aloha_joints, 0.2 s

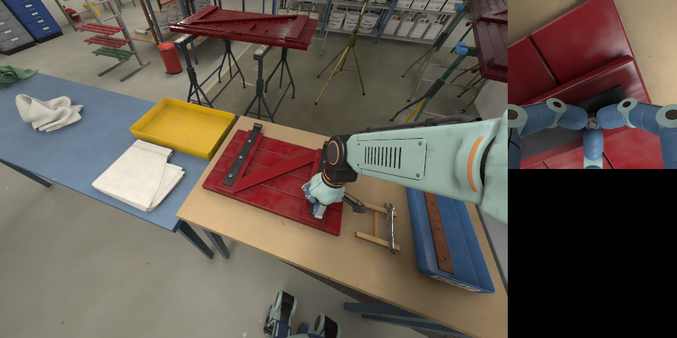R joints -27 11 117 -6 44 -99, 347 181 49, 0 0 -100, -65 76 0, 11, tips 0 -14 132, 12 6 133, -11 7 133. Torso joints 224. Base. Camera 40 244 582, 52 27 -81, 46 -89 0
[-0.469, 0.187, 2.050, -0.113, 0.760, -1.730, 0.07, 0.000, -0.014, 0.132, 0.012, 0.006, 0.133, -0.011, 0.007, 0.133, 0.224, 0.000, 0.000, 0.000]

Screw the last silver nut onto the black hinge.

[-0.467, 0.189, 2.051, -0.109, 0.756, -1.263, 0.00, 0.000, -0.007, 0.127, 0.001, 0.000, 0.125, -0.003, 0.001, 0.126, 0.224, 0.000, 0.000, 0.000]
